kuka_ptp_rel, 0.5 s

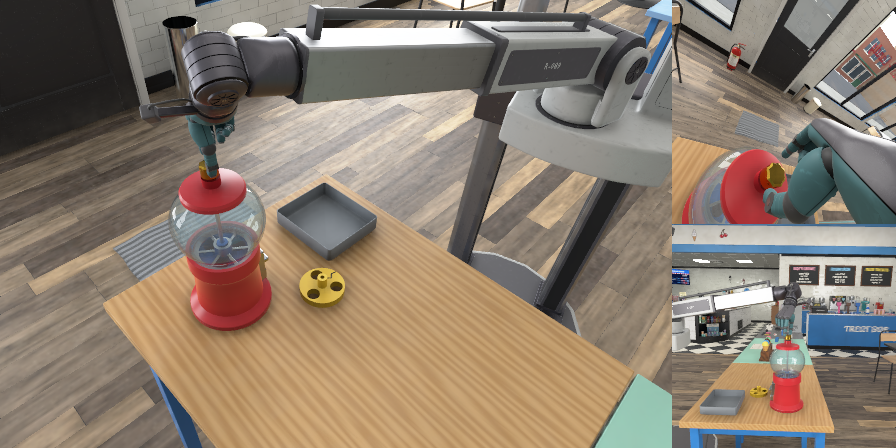R joints 30 99 322 -37 -102 91, 678 -494 363, 1 0 -100, -62 -79 -1, 25, tips 16 16 122, 15 79 123, 7 34 78, -8 30 73, -18 31 64. Torso joints 692. Base. Camera 1153 -5 835, -65 -34 -68, -49 87 3

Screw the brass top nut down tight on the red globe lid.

PTP_REL {A1 -0.01, A2 0.40, A3 0.8, A4 -0.05, A5 -0.33, A6 -0.24}
GRIP(28.3)
SET_index({index_x 0.1, index_y 1.0, index_z 0.0})
SET_middle({middle_x -0.5, middle_y 2.4, middle_z 6.9})
SET_ring({ring_x -1.0, ring_y 1.0, ring_z 2.7})
SET_little({little_x -0.1, little_y 0.8, little_z 2.3})
